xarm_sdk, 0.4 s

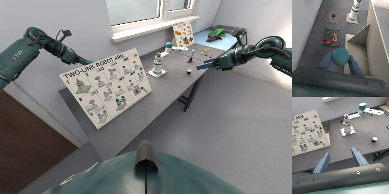R 578 -281 253, 60 54 -59, 67 -74 1, 68. L 650 325 220, 44 -51 -74, -76 -65 0, 50. Base. Head 0 45. Camera 110 0 496, 71 0 -71, 0 -100 0
right.set_servo_cartesian([578.0, -281.1, 253.3, 179.4, -54.1, 42.5])
right.set_gripper_position(522)
left.set_servo_cartesian([650.1, 324.7, 220.1, -179.7, -42.4, -49.6])
left.set_gripper_position(384)
base.move(0.0, 0.0, 0.0)
head.move(0.1, 45.1)

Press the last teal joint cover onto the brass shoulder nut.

right.set_servo_cartesian([578.2, -281.0, 253.2, 179.4, -54.0, 42.5])
left.set_servo_cartesian([651.1, 324.6, 226.9, -179.8, -42.4, -49.6])
left.set_gripper_position(306)
base.move(0.1, -0.2, 0.0)
